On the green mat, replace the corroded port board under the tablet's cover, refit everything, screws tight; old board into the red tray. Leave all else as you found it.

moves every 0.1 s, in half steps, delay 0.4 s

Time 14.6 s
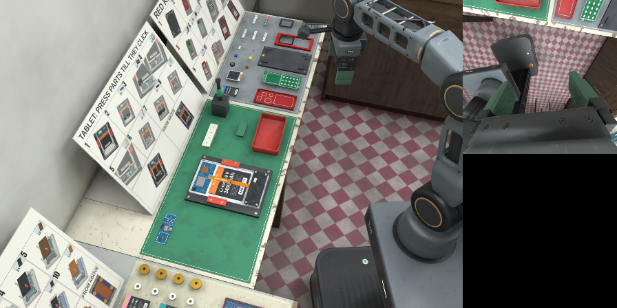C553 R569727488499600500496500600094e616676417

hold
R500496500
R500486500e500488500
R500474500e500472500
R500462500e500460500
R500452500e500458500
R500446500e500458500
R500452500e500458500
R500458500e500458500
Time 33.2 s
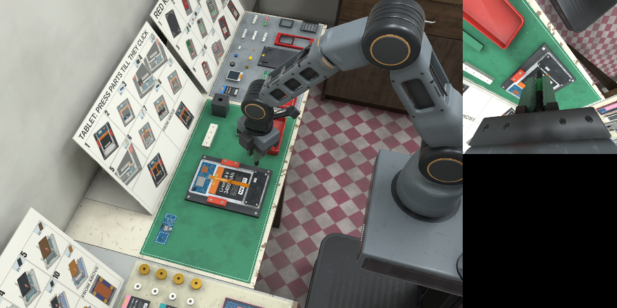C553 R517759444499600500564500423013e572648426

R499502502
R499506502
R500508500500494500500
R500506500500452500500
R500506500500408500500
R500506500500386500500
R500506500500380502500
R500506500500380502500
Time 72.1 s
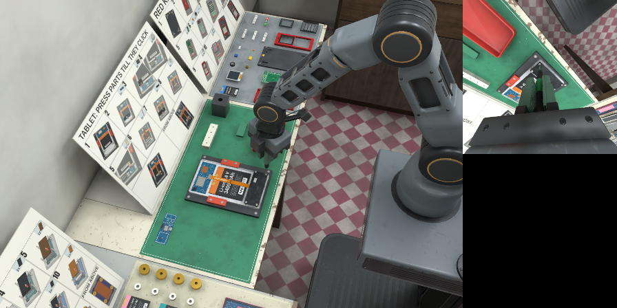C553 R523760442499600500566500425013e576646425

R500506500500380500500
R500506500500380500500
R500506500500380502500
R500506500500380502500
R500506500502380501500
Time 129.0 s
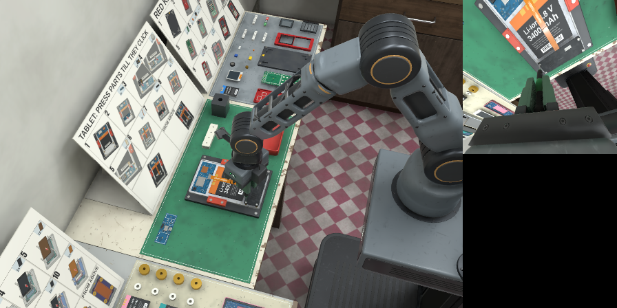C553 R510760421500600499550501586013e568649416

R498506500500378500500
R500506500500378500500
R500506500500380500500
R500506500500380500500
R500506500500378500500
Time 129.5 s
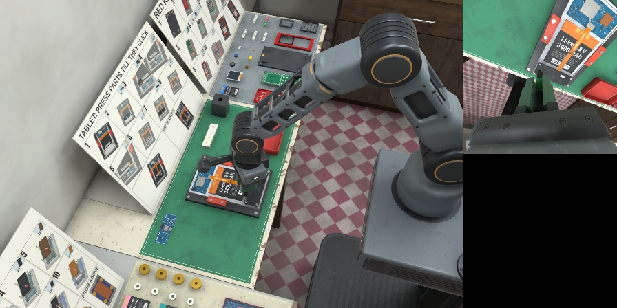C553 R510760421500600499446500584013e568649416

R500506500500378500500
R500506500500378500500
R500504500500386500500
R500498500500428500500
R500492500500480500500
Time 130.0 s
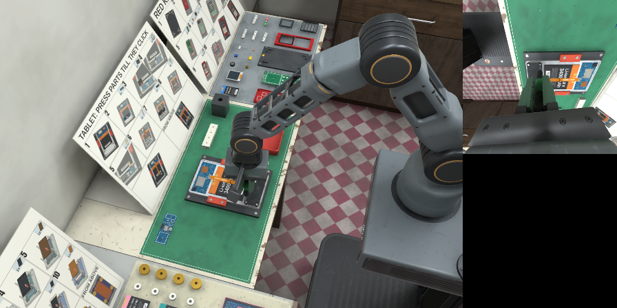C553 R510760421500600499401500490013e568649416

R500492500500544500500
R500494500500592500500
R500498500500614500500
R500500500500616500500
R502502500500618500500
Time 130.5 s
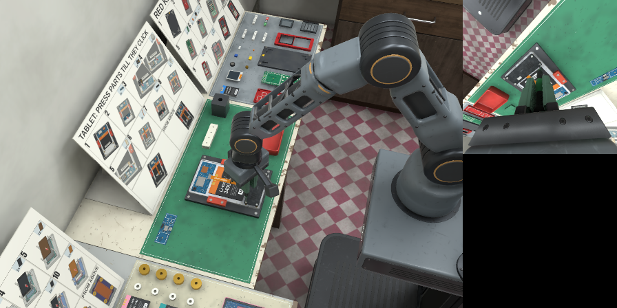C553 R510759421500600500423500436013e569649416

R500500500500618500500
R500500500500618500500
R500500500500618500500
R500502500500618500500
R500500500500618500500
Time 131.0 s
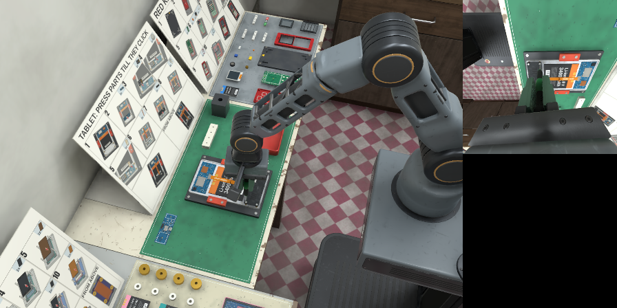C553 R510759421500600499406500534013e569649416

R500500500500618500500
R500500500498618500500
R500500500498618500500
R500500500500620498500
R500500500500620498500
